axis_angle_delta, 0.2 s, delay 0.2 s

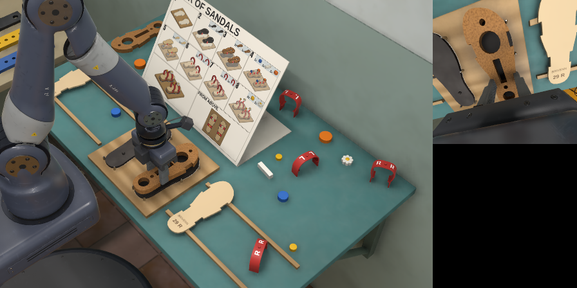R 315 -114 47, 1 -1 -100, 1 -100 1, 39. Base. Camera -179 -897 1176, 44 50 -75, 76 -65 0

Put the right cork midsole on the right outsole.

position: 0.0 -0.1 -0.1; gripper: 3.0
base: 0.0 0.0 0.0
